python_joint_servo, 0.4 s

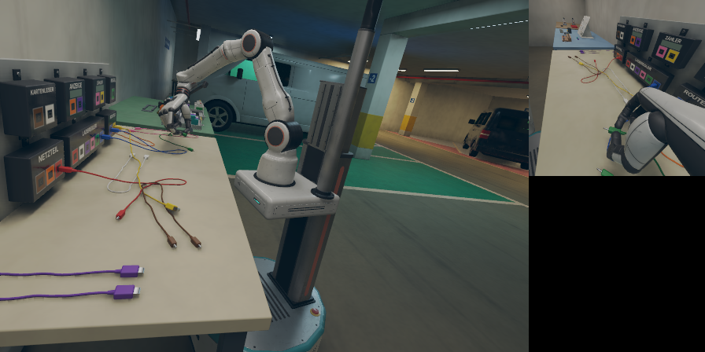R joints 63 27 95 -113 -106 117, 354 -327 926, -25 36 -90, 85 52 -3, 0, tips 25 52 154, 26 80 156, 9 64 88, -14 61 79, -31 60 72. Torso joints 448. Base. Camera 653 871 1210, -50 -81 -31, -86 47 18
arm.servo_j([1.104, 0.466, 1.653, -1.977, -1.846, 2.048])
arm.gripper.move(0.000)
arm.move_thumb(0.025, 0.052, 0.154)
arm.move_index(0.026, 0.080, 0.156)
arm.move_middle(0.009, 0.064, 0.088)
arm.move_ring(-0.014, 0.061, 0.079)
arm.move_little(-0.031, 0.060, 0.072)
torso.move(0.448)
base.move(0.000, 0.000, 0.000)

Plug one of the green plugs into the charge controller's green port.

arm.servo_j([1.081, 0.341, 1.834, -1.935, -1.542, 2.107])
arm.move_thumb(0.027, 0.069, 0.145)
arm.move_index(0.030, 0.062, 0.146)
arm.move_middle(0.009, 0.064, 0.089)
arm.move_ring(-0.015, 0.061, 0.079)
arm.move_little(-0.030, 0.060, 0.072)
